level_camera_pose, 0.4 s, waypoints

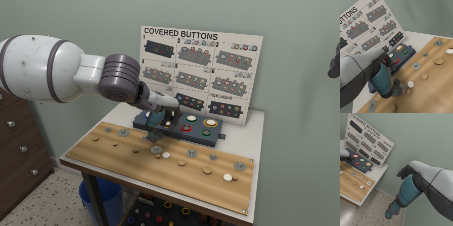R 272 160 307, 0 100 0, 34 0 94, 119, tips 21 -14 152, 30 130 154, 6 130 155. L -18 436 540, 2 100 1, -63 2 -78, 19, tips 24 -30 134, 25 -86 135, 9 -54 93. Camera 486, 0 55 83, 100 1 0
R568540327500600500534500594119t500500500i500500500m500500500 L496609385502600501437502422019t500500500i500500500m500500500

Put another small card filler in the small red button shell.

L495614375501600501464501407020t500501500
